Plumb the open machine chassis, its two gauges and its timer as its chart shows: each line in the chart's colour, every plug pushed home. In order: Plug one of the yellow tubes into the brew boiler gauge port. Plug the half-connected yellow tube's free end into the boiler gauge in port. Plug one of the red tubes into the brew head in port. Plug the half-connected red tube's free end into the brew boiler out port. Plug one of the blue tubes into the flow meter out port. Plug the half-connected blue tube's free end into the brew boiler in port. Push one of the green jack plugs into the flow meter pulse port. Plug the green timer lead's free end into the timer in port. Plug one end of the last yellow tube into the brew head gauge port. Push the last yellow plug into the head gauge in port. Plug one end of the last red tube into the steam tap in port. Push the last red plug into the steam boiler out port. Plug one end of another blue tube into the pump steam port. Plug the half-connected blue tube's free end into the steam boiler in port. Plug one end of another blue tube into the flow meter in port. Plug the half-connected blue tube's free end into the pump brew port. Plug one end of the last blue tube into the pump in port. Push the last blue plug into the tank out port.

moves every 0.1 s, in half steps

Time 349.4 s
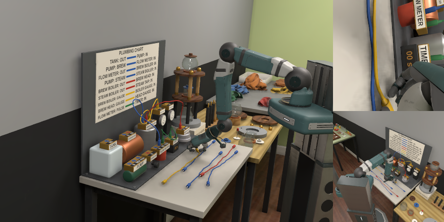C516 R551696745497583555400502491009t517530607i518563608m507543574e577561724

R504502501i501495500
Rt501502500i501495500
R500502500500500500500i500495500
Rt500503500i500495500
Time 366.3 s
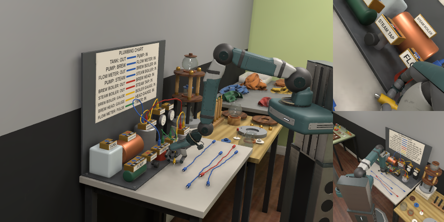C516 R520696702489599508401488510002t518534606i519557608m507544566e567559696

R529482496t503520488i504482487m500501498
R537480497502498501500t503521488i504481487
R548482497504498501500m500501499
R559484497505498504500
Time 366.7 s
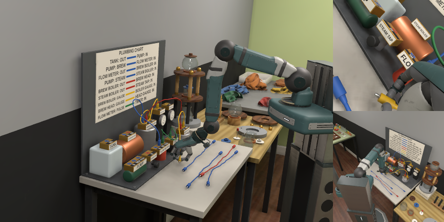C516 R527692701488599509401487509001t518535606i519557607m507545564e568555696

R562476506509496505500t503520488m500500499
R556464521517492506500
R543450540528488511500
R530438556537486514500
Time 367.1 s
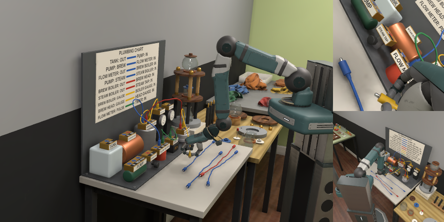C516 R538685705482596520402481502001t518535606i519557607m507545563e570550699

R521430568544486515500
R517428573547486511500
R515428574550488510500
R512428575550490510500
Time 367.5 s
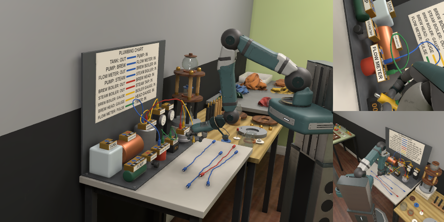C516 R542669720470583547404475485001t518535606i519557607m507545563e576543706

R509430578550494508500
R506432579553494507500
R502434580554496505500
R502434580554498504500
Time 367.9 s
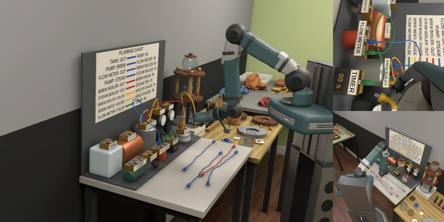C516 R543654736464559572407478472001t518535606i519557607m507545563e581538713

R497438580551502502500
R495448580545504500500
R489458579537506499500
R485466580530508499500
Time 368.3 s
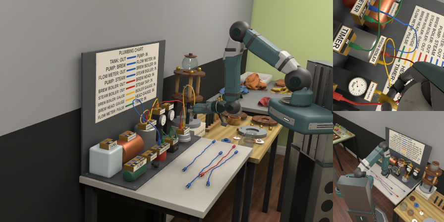C516 R541642753466533588406488468001t518535606i519557607m507545563e586535718

R482474575524508498500
R484480565518506498500
R487486551513506499500
R491492535509504499500
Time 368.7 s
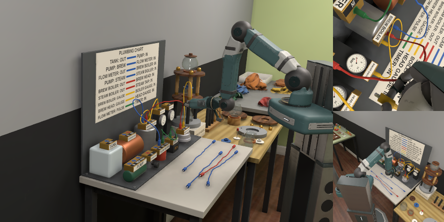C516 R538637767470521593405493471001t518535606i519557607m507545563e589536722

R495496519
hold
R499498502
hold
hold
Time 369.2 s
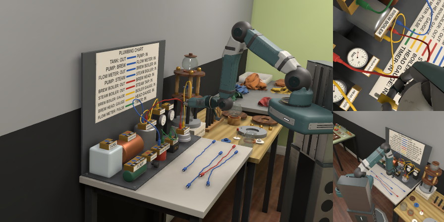C516 R537636770471519594404494472001t518535606i519557607m507545563e589536723

hold
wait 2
R493500512500502500500
R486498527
R473498543500504500500
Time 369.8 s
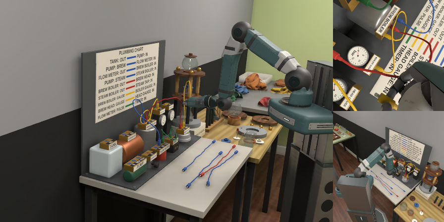C516 R536636772472519594404494473001t518535606i519557607m507545563e589536724

R465496553500504500500
R458498561500504500500
R453500561500504500500
R449502562
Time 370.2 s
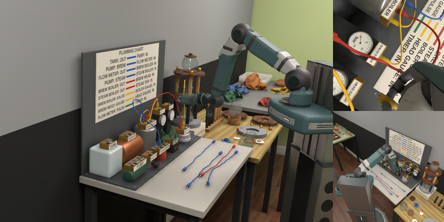C516 R528636784475519595403494476001t518535606i519557607m507545563e589539727

R444502562500502500500
R445504560500502500500
R446504558500502500500
R454502549
